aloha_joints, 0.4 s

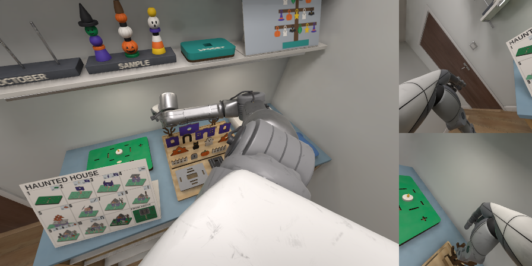R joints 16 66 -35 106 26 -58 64, 615 -486 977, 5 -4 -100, 95 -29 6, 30, tips 13 19 134, 16 83 135, 7 47 80, -11 43 71. L joints -10 52 -20 132 -7 -50 57, 521 354 1042, 46 0 -89, -89 0 -46, 104, tips 9 10 133, 25 -112 135, 6 -113 135, -11 -113 131. Torso joints 872. Base. Head -58 47. Camera 96 -68 1570, 36 -58 -73, -85 -53 0
[-0.180, 0.903, -0.342, 2.310, -0.126, -0.867, 0.997, 1.00, 0.009, 0.010, 0.133, 0.025, -0.112, 0.135, 0.006, -0.113, 0.135, -0.011, -0.113, 0.131, 0.285, 1.161, -0.613, 1.855, 0.457, -1.015, 1.120, 0.29, 0.013, 0.019, 0.134, 0.016, 0.083, 0.135, 0.007, 0.047, 0.080, -0.011, 0.043, 0.071, 0.872, 0.000, 0.000, 0.000, -1.014, 0.821]

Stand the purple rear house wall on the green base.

[-0.182, 0.903, -0.342, 2.312, -0.128, -0.868, 0.997, 1.00, 0.009, 0.010, 0.133, 0.025, -0.112, 0.135, 0.006, -0.113, 0.135, -0.011, -0.113, 0.131, 0.260, 1.176, -0.591, 1.876, 0.452, -1.043, 1.156, 0.23, 0.014, 0.024, 0.134, 0.016, 0.078, 0.135, 0.007, 0.047, 0.079, -0.011, 0.043, 0.071, 0.872, 0.000, 0.000, 0.000, -1.013, 0.821]
